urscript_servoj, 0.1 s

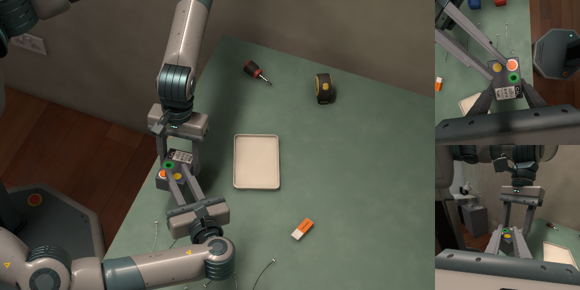R joints 62 -7 -62 43 -54 99 -89, 510 212 165, -78 58 -22, 61 79 -8, 27. L joints 101 58 -117 129 80 -62 -5, 485 259 109, 10 -16 -98, -97 -25 -5, 70. Torso joints 705. Camera 1029 -449 1573, -29 46 -84, 85 53 0
servoj([1.0784, -0.1272, -1.0887, 0.7554, -0.9453, 1.7209, -1.5491]) # right
rq_move(200) # right
servoj([1.7557, 1.0207, -2.0453, 2.2525, 1.3991, -1.0790, -0.0788]) # left
rq_move(116) # left
set_torso([0.705])

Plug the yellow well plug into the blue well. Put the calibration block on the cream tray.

servoj([1.1138, -0.1168, -1.0702, 0.7772, -0.9234, 1.7322, -1.5037]) # right
servoj([1.7626, 1.0451, -2.0471, 2.1807, 1.4493, -1.0978, -0.1440]) # left
rq_move(136) # left
